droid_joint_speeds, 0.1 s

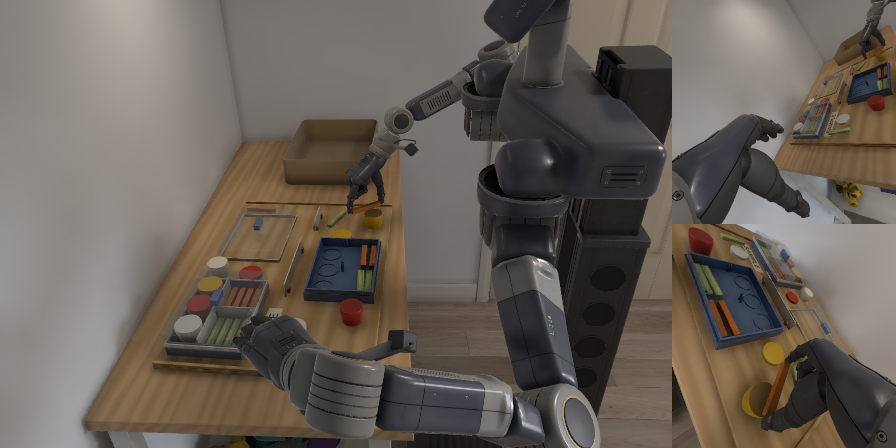R joints 95 96 -111 117 100 -33 -24, 372 -306 81, 1 -1 -100, 81 59 0, 56, tips 15 -2 125, 15 94 126, 6 44 64, -10 41 57, -22 41 51. L joints -91 -66 132 79 113 -97 -58, 403 437 249, 26 -31 -91, -59 70 -41, 96, tips 15 12 123, 21 -106 124, 4 -106 125, -13 -107 122, -28 -104 102. Torso joints 540. Base. Camera 230 926 788, 15 -84 -52, -99 -14 -6

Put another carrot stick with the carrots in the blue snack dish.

[-0.32, -0.18, 0.14, -0.06, 0.21, -0.35, -0.51, 0.58, 0.000, 0.000, 0.000, 0.000, 0.000, 0.000, 0.000, 0.000, 0.000, 0.000, 0.000, 0.000, 0.000, 0.000, 0.000, 0.00, 0.00, 0.00, 0.00, 0.00, 0.00, 0.00, 0.00, 0.000, 0.000, 0.000, 0.000, 0.000, 0.000, 0.000, 0.000, 0.000, 0.000, 0.000, 0.000, 0.000, 0.000, 0.000, 0.000, 0.000, 0.000, 0.00]
